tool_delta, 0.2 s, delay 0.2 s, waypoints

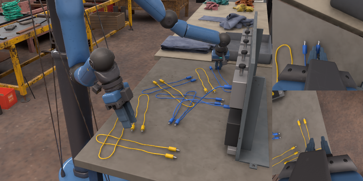R -41 510 766, 34 93 -17, -45 0 -89, 24. L 473 664 1566, 7 90 44, 99 0 -17, 13. Base. Camera 681, -2 46 89, 100 4 0

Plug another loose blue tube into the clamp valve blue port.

R500500500500501500500 L502500487499501500487 B500500500
